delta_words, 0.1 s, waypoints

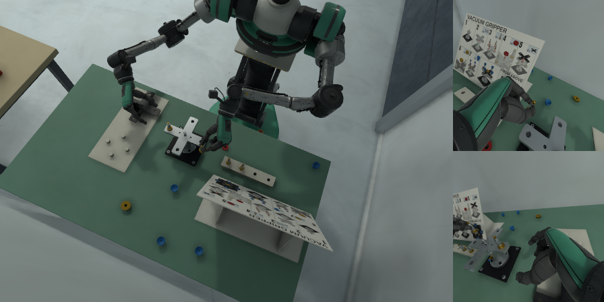R -237 878 505, 71 64 -29, -38 0 -92, 46, tips 15 5 124, 15 89 125, 6 44 74, -10 40 66, -21 39 59. L -19 838 352, -68 67 -29, -41 -1 91, 0, tips 15 -35 125, 16 -57 126, 6 -45 64, -10 -42 57, -22 -41 52. Base. Camera 1004, 7 92 37, 100 -8 0

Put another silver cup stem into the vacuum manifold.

R right 0 tipaway 0 open 1t500500500i500500500m500500500r500500500l500501499 L left 58 up 4 away 16 cw 3 close 1t502492498i501509497m500500500r500501501l500500501 B500500500
